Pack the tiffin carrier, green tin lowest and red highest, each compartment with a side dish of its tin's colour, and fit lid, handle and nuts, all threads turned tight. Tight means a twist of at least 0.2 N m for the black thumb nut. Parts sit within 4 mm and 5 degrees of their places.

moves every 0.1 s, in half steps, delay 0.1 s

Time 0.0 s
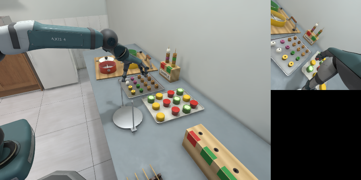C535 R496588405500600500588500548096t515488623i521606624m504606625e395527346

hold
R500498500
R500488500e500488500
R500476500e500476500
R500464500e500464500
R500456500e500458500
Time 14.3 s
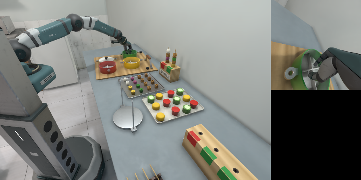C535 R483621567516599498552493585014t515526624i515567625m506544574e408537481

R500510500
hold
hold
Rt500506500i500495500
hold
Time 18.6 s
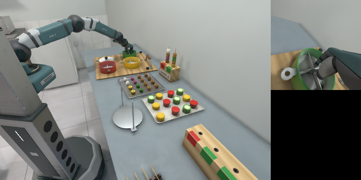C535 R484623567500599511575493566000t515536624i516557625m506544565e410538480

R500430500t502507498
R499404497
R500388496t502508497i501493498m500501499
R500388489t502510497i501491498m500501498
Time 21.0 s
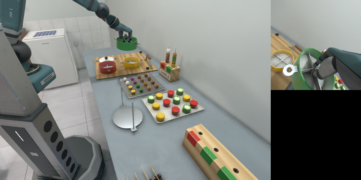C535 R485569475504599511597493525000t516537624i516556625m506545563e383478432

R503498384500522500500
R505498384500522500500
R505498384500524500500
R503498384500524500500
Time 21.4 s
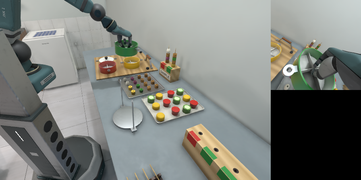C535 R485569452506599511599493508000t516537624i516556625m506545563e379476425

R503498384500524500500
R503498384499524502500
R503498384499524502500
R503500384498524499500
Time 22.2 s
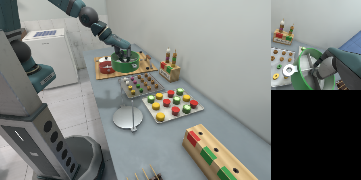C535 R486569406509599509596493473000t516537624i516556625m506545563e376475417

R504498382500524500500
R503502386500522500500
R501518400498518499500
R499536423498514499500
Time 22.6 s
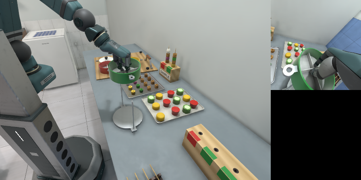C535 R486569383510599507591494458000t516537624i516556625m506545563e379476412

R501554453
R501562479500504500500
R500552494
R499532497
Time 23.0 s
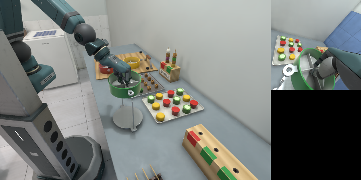C535 R486581375511599507588494453000t516537624i516556625m506545563e386479407

R498514499
hold
Rt501513496
hold
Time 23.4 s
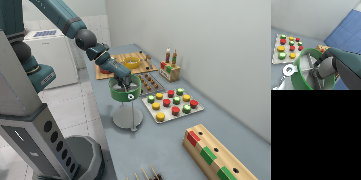C535 R486584375511599507588494453000t516537624i516556625m506545563e388480406

hold
hold
R500502500498498499500
R500508500496496499500
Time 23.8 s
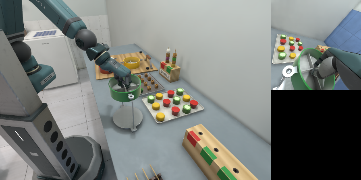C535 R486584375511599507588493453000t515537624i516556625m506545563e388480406

R501512503495496496500
R501512503493494495500
R501512503495496496500
R500508500497498497500
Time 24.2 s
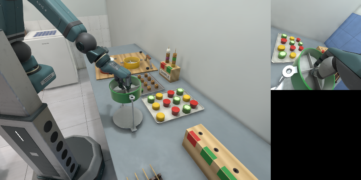C535 R487586375513599503590490457000t515537624i516556625m506545563e389481406

hold
hold
hold
R499500502502500501500
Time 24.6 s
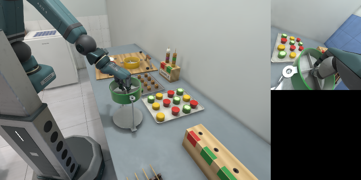C535 R487587375514599502590488457000t515537624i516556625m506545563e390481406

R499502502503502503500
R500506500
R500512500
R500516500
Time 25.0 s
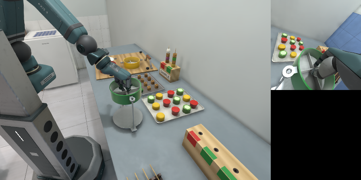C535 R487589375513599504589490456000t515537624i516556625m506545563e390481406

R499514502
R500512500
R498510499
R498506499
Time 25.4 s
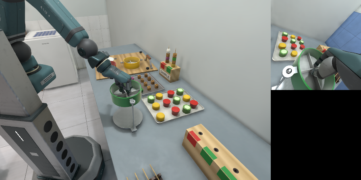C535 R487592376513599504589490456000t515537624i516556625m506545563e392482405

hold
hold
R500512500
R500530500
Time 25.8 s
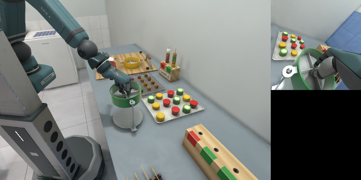C535 R487593376513599503589490456000t515537624i516556625m506545563e392483405

R500546500
R500554500
R500558500
R500558500
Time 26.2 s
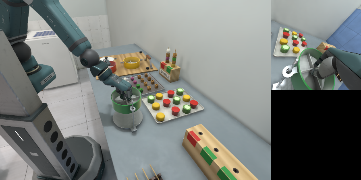C535 R487603375513599504589490456000t515537624i516556625m506545563e398486403

R500558500501500498500
R498556499
R498550499
R500542500
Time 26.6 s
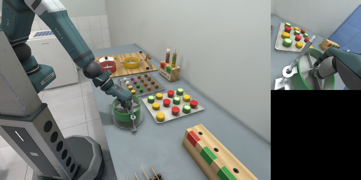C535 R487615375513599504589490456000t515537624i516556625m506545563e405492400

R500532500
R498522499500500500500
R499514497
R498512499t501510497i502490497
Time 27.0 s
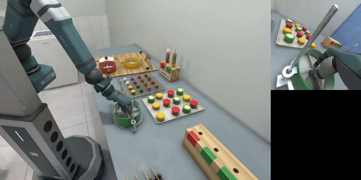C535 R487622375513599503589490456000t515537624i516556625m506545563e410497398

R500506500t500503499i500497499
Rt500499500i500501500
Rt500497500i499503500
Rt500495500i499505500
Rt500492500i499508500m500498503
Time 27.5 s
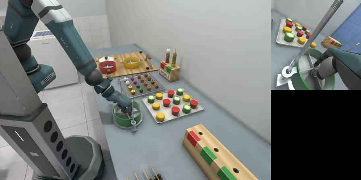C535 R487623375513599503589490456001t515535624i516558626m506545563e411498398

Rm500499503
Rt500497500i500503500m500499507
hold
hold
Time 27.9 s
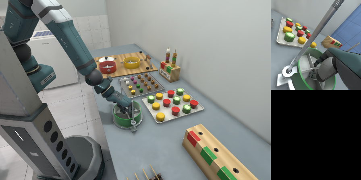C535 R487623375513599503589490456011t515528624i515566626m506544567e411498398

Rm500500502
Rm500500502
Rm500500502
Rm500500502
Rm500500502
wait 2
R500486500
